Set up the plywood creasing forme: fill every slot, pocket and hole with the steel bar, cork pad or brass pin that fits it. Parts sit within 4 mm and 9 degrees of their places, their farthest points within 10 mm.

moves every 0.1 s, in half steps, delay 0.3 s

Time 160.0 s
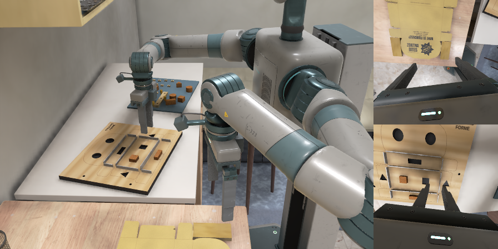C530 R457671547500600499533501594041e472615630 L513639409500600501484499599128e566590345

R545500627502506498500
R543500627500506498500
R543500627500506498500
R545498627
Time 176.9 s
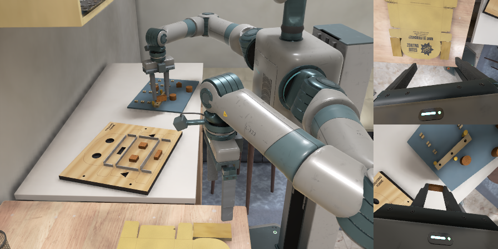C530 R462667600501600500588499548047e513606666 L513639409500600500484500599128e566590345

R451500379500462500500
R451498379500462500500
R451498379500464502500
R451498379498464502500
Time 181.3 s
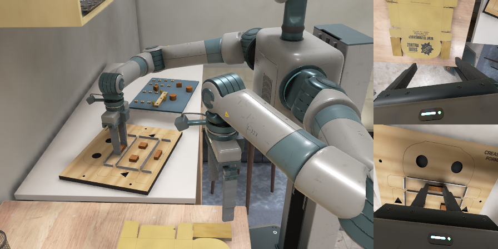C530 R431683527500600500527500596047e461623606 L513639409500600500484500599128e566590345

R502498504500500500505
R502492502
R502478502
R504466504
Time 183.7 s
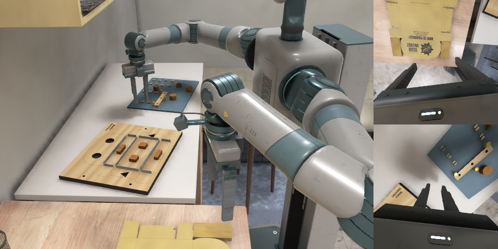C530 R443671609500600500595500532038e510608665 L513639409500600500484500599128e566590345

R523498631502544500500
R521498629502544500500
R521500621500542500500
R520502611500538500500
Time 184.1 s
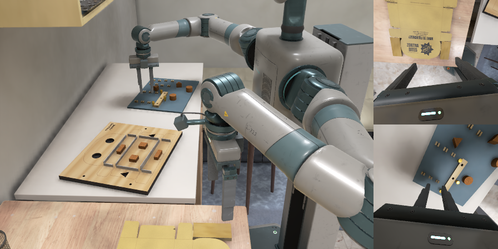C530 R447671633500600499600500505038e525604671 L513639409500600500484500599128e566590345

R517506597502532500500
R514510581502528500500
R511514561502522500500
R510516545502516500500
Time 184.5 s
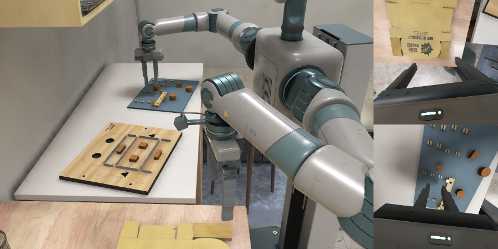C530 R450671655500600499598499480038e533600674 L513639409500600500484500599128e566590345

R507516526
R505514512
R502508504500502502500
hold
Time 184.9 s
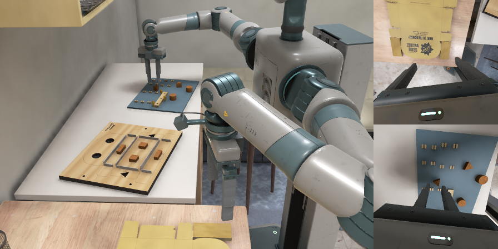C530 R452674665501600500594499467038e536599674 L513639409500600500484500599128e566590345

hold
hold
hold
hold
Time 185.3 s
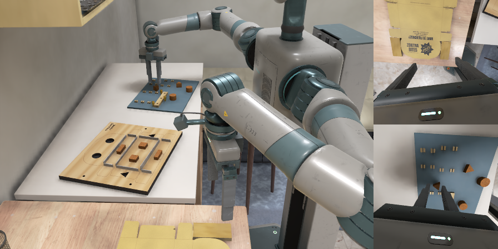C530 R452676667500600500594500466038e536599674 L513639409500600500484500599128e566590345

R502496496
hold
R502496496
hold
R502498498
hold
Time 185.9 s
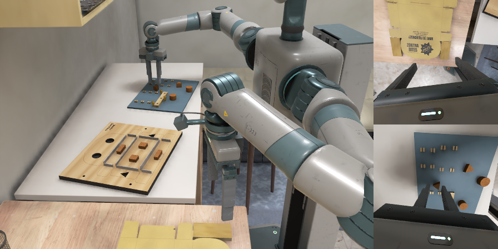C530 R452676666500600500594500466038e536599674 L513639409500600500484500599128e566590345

hold
R502508498500500500497
R502520498
R502528498
R502528500
R504522500
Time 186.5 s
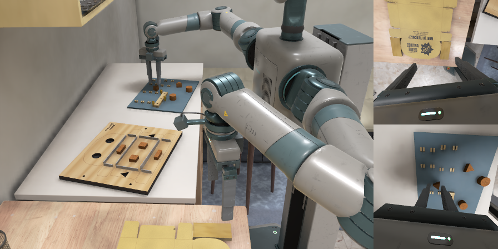C530 R452677666500600500594500466035e536599674 L513639409500600500484500599128e566590345

R502514500
R502506498
hold
hold
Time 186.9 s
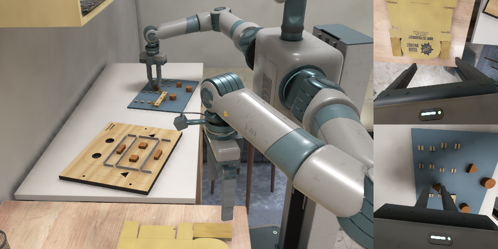C530 R452682666500600500594500466035e535600674 L513639409500600500484500599128e566590345

R502498500502500500465
hold
hold
hold
hold
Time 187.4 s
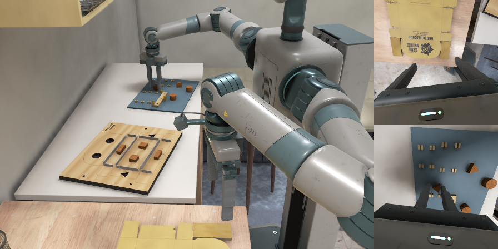C530 R452682666500600500594500466023e535600674 L513639409500600500484500599128e566590345

hold
R502484498
R502468498
R502446498
R502434494
R504434466
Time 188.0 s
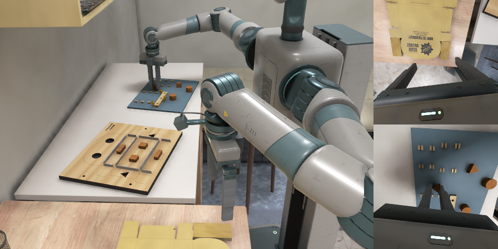C530 R452681666500600500594500466023e536600674 L513639409500600500484500599128e566590345

R506446432500498500500
R506464400
R507480382498496498500
R507490374
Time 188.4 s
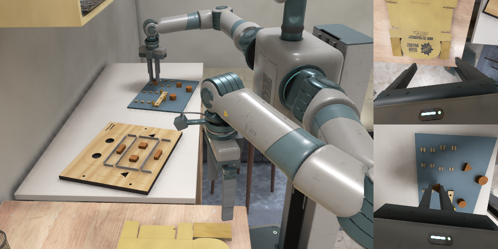C530 R452671663500600501594500466023e536599674 L513639409500600500484500599128e566590345

R509496374
R507498372498498500500e451514485 Le498500502
R507498374
R507498372500496500500
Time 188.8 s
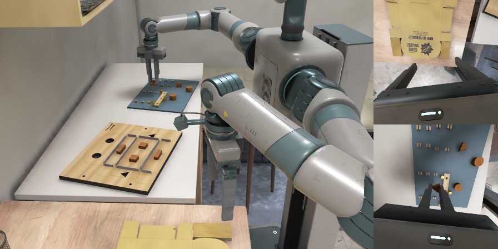C530 R453667642500600501595500468023e531601673 L513639409500600500484500599128e566590345

R509498372
R509498372
R507498374498498500500e420522463
R507498374
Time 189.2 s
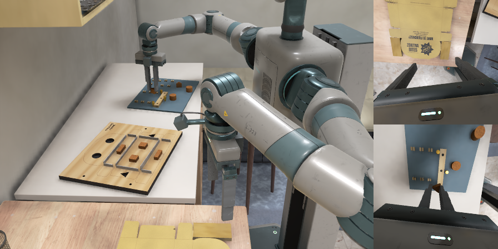C530 R454667620500600501595500469023e520604669 L513639409500600500484500599128e566590345

R507498374498496500500
R507498374
R507500376
R507500374498498500500
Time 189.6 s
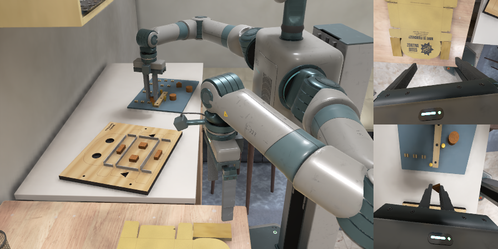C530 R455667597500600501595500470023e505609662 L513639409500600500484500599128e566590345

R507502376500498500500
R509506382e412518417
R508514394500498500500
R507524414
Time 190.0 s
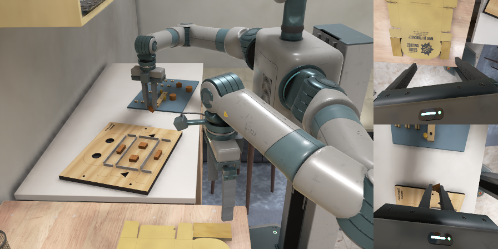C530 R456667574500600500596500472023e488614649 L513639409500600500484500599128e566590345

R506532434498498500500
R504536462
R503536482
R502528496
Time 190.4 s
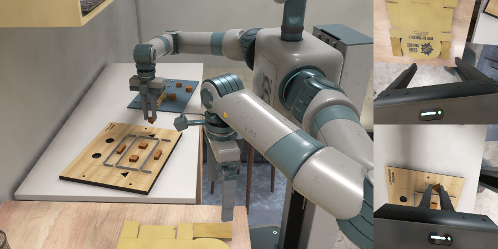C530 R457670556500600501596500473023e476617636 L513639409500600500484500599128e566590345

R500520500
hold
hold
hold
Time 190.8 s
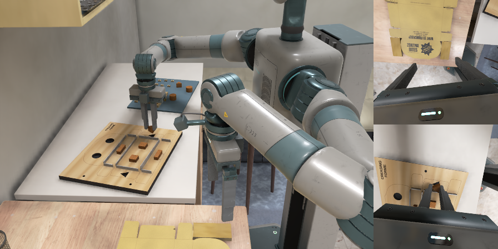C530 R457677552500600500596500473023e476620634 L513639409500600500484500599128e566590345

hold
hold
hold
R502500504
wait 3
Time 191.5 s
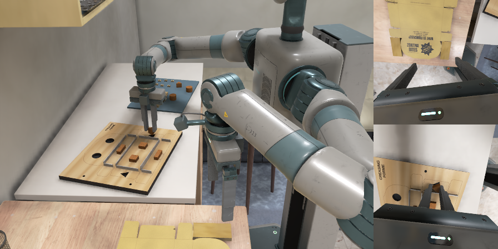C530 R457678552500600500596500473023e476621634 L513639409500600500484500599128e566590345

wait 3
R502502500
R502506500
R502510500
R502510500
R502512500
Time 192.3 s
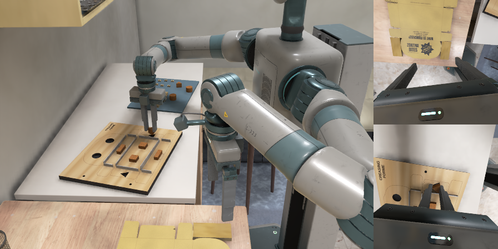C530 R457678553500600500596500473023e476621634 L513639409500600500484500599128e566590345

R502514502
R502518502
R502522502
R502524502
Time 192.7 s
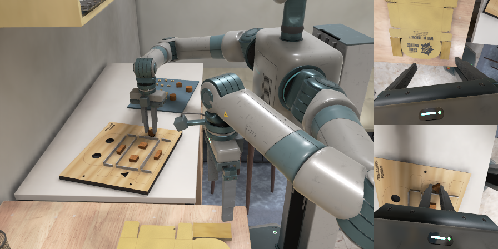C530 R457680552500600500596500473023e477622634 L513639409500600500484500599128e566590345

R502526502
R502520502
hold
hold
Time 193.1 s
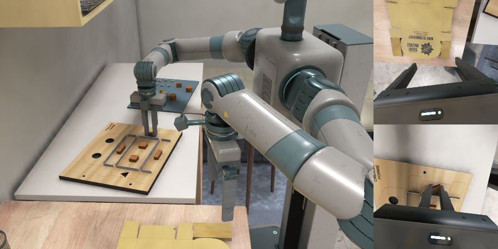C530 R457683553500600500596500473023e477624634 L513639409500600500484500599128e566590345

R502510502
R502502502500500500510
R502500502500500500506
hold
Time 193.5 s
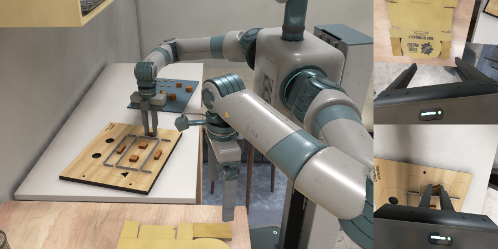C530 R457683552500600500596500473023e477624634 L513639409500600500484500599128e566590345

R504494500
R504492500
R502482500
R502470502500502500500
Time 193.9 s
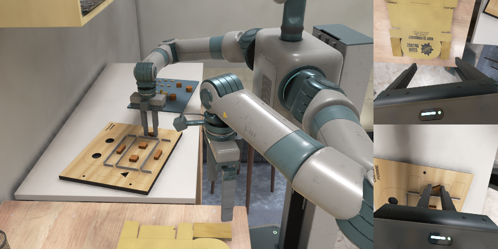C530 R457684553500600500596500473029e477624634 L513639409500600500484500599128e566590345

R503454512500504500500
R507444526500508500509
R513446559500516500500
R519458589500526500500
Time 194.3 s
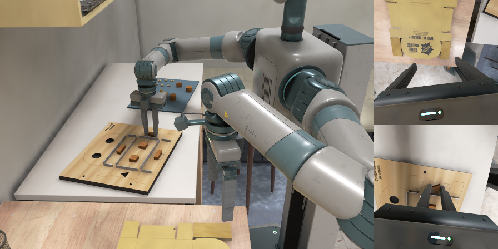C530 R457680553500600500596500472029e477622635 L513639409500600500484500599128e566590345

R526476614500532500500
R527488624500536500500
R527496628500538500500
R527498628500538500500
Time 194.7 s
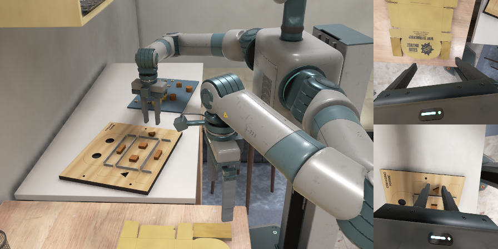C530 R459671564500600500592500462038e486616646 L513639409500600500484500599128e566590345

R529498628500538500500
R529498630500538500500
R529498630500538500500
R527498628500538500500
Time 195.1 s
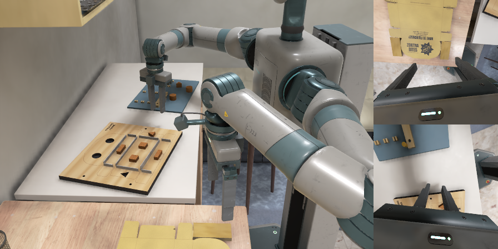C530 R463671586500600500581500441038e507610663 L513639409500600500484500599128e566590345

R527498628502536500500
R529498628502536500500
R529498628502538500500
R529498628500538500500
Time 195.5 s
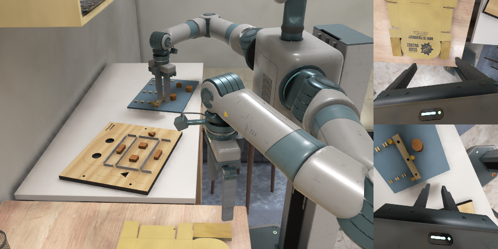C530 R468671609500600499565500424038e529602673 L513639409500600500484500599128e566590345

R527498628500538500500e590466511
R527500628500538500500
R527500628502538500500
R529500626502536500500
